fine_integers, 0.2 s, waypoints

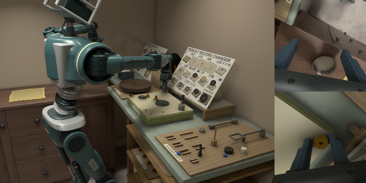R 608 -73 73, 0 0 -100, 83 56 0, 33. L 308 330 252, 0 0 -100, -100 1 0, 80. Base. Camera -397 -1093 583, 57 75 -35, 80 -60 1
60830,-7341,7286,-14796,-27699,-68,3295,30831,32952,25212,-22139,22267,-4,8000,0,0,0

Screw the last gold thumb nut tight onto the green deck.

60915,-7402,7225,-10432,-29690,10,2342,30829,32957,25210,-22139,22267,-4,8000,-64,21,-3
